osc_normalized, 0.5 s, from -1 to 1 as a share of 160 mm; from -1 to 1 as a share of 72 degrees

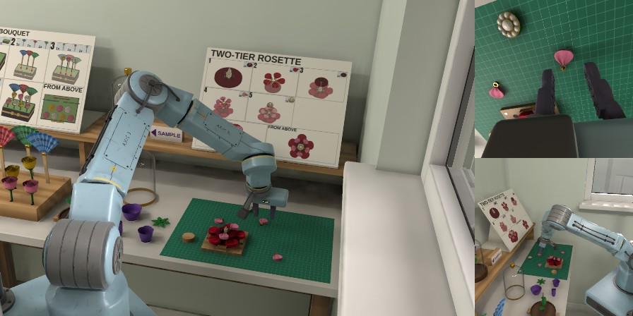R 624 133 39, 24 16 -96, 57 -82 1, 34. Camera -261 -729 775, 61 67 -42, 75 -66 5

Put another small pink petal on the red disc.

[0.051, 0.040, -0.122, 0.003, 0.007, 0.007, 0.05]
